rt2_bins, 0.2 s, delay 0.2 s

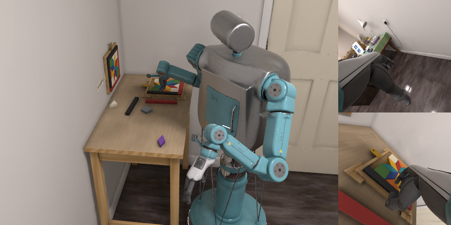R 19 -597 54, -1 -1 -100, -70 -72 1, 18, tips 17 24 106, 17 70 108, 6 43 74. L 507 242 149, 0 0 -100, -95 -31 0, 96, tips 15 12 123, 21 -106 124, 4 -106 125. Base. Camera 1147 914 1052, -52 -67 -53, -79 62 0

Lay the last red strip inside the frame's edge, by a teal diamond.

0 139 138 122 128 128 128 207 128 128 128 128 128 128 128 128 128 128 128 128 128 128 128 0 128 128 128 128 128 128 128 128 128 128 128 128
